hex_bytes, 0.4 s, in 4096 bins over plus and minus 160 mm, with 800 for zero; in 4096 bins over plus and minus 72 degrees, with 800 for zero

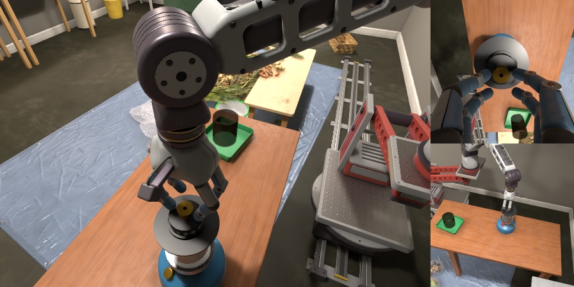R -40 363 241, 0 100 1, -92 0 39, 34, tips 18 -25 147, 18 25 147, -18 24 146, -18 -24 146. Camera 1337, 1 69 72, 100 -1 0

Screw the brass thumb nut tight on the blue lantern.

8578AE7F6803807244BC1800800800800800800800800800800800800
